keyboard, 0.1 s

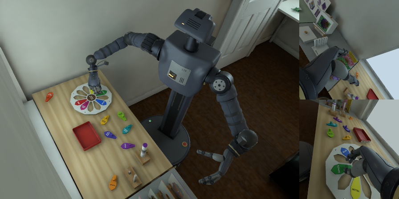R -204 1262 1037, 24 97 -7, 2 -8 -100, 23, tips 15 28 125, 24 65 126, 6 65 126, -10 40 66, -22 39 59. L 320 870 352, -89 45 11, -6 -35 94, 96, tips 15 12 123, 21 -106 124, 4 -106 125, -13 -107 122, -28 -104 102. Base. Camera 1317, 10 78 61, 99 -12 0

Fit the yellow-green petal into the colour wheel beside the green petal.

R> d7 r8 s7 j1
